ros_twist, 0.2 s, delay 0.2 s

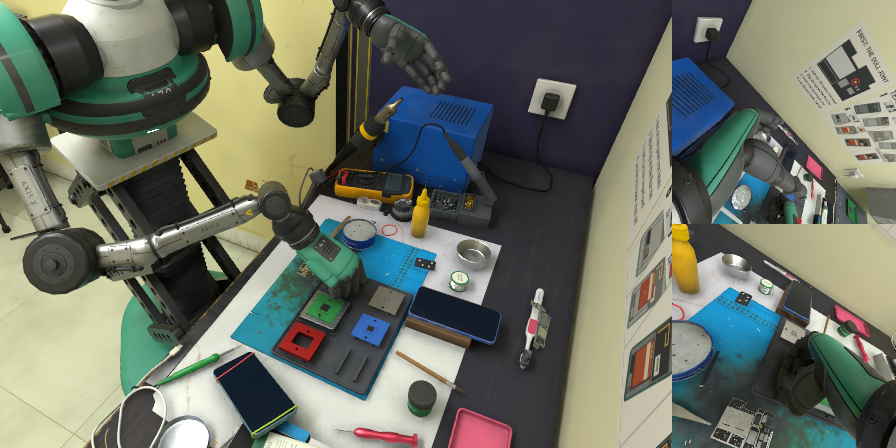R 509 67 9, -3 15 -99, 98 20 0, 2, tips 18 33 106, 19 57 108, 6 43 72, -10 40 65, -21 39 58. L 458 315 329, 67 -70 -25, -60 -71 36, 96, tips 15 12 123, 21 -106 124, 4 -106 125, -13 -107 122, -28 -104 102. Camera 881 -373 660, -50 56 -66, 75 67 0

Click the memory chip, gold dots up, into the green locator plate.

right_twist: {linear: {x: 0.001, y: -0.010, z: 0.039}, angular: {x: 0.00, y: 0.00, z: 0.00}}
right_gripper: {position: 0.000}
right_thumb: {thumb_x: 0.000, thumb_y: 0.000, thumb_z: 0.000}
right_index: {index_x: 0.000, index_y: 0.000, index_z: 0.000}
right_middle: {middle_x: 0.000, middle_y: 0.000, middle_z: -0.006}
right_ring: {ring_x: 0.000, ring_y: 0.000, ring_z: -0.005}
right_little: {little_x: -0.002, little_y: 0.000, little_z: -0.007}
left_twist: {linear: {x: 0.000, y: 0.000, z: 0.000}, angular: {x: 0.00, y: 0.00, z: 0.00}}
left_gripper: {position: 0.096}
left_thumb: {thumb_x: 0.000, thumb_y: 0.000, thumb_z: 0.000}
left_index: {index_x: 0.000, index_y: 0.000, index_z: 0.000}
left_middle: {middle_x: 0.000, middle_y: 0.000, middle_z: 0.000}
left_ring: {ring_x: 0.000, ring_y: 0.000, ring_z: 0.000}
left_little: {little_x: 0.000, little_y: 0.000, little_z: 0.000}
